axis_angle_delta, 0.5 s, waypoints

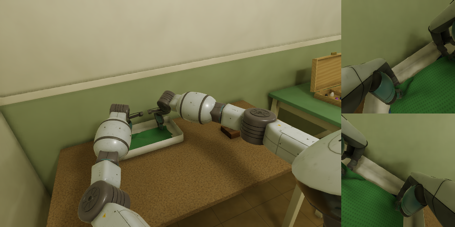R 1071 69 32, 0 0 -100, 100 1 0, 0, tips 23 51 151, 24 72 153, 9 56 79. L 1068 266 29, -1 -1 -100, -100 -1 1, 0, tips 22 -46 152, 25 -67 154, 9 -56 79. Base. Camera 104 299 671, 84 -26 -48, -34 -94 -8

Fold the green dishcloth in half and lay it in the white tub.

right position: 0.0 0.1 1.9; gripper: 4.6; thumb: -0.2 -3.8 0.2; index: -0.3 3.1 0.1; middle: 0.0 -0.2 1.3
left position: 0.0 0.0 0.3; gripper: 5.2; thumb: -0.1 4.0 0.0; index: -0.3 -3.7 0.1; middle: 0.0 0.2 1.4
base: 0.0 0.0 0.0
